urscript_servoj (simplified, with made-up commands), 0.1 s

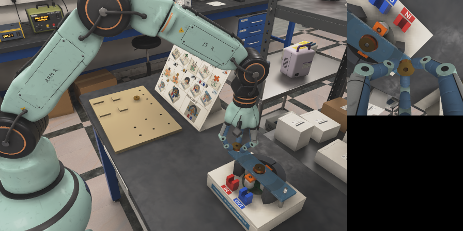R joints 40 34 83 4 59 -126, 429 -366 167, -1 0 -100, 11 99 0, 23, tips 0 -19 146, 18 10 146, -16 9 146. Torso joints 302. Base. Camera -112 -650 691, 58 58 -58, 70 -72 -3
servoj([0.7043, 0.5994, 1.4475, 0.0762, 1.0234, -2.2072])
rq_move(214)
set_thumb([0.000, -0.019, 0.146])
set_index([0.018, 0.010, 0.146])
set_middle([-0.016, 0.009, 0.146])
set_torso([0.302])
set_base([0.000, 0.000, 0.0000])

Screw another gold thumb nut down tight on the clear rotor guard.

servoj([0.7780, 0.6658, 1.3124, 0.0758, 1.0934, -2.4363])
rq_move(241)
set_thumb([0.000, -0.006, 0.140])
set_index([0.002, 0.001, 0.137])
set_middle([0.000, 0.001, 0.138])
set_base([0.000, 0.000, 0.0004])
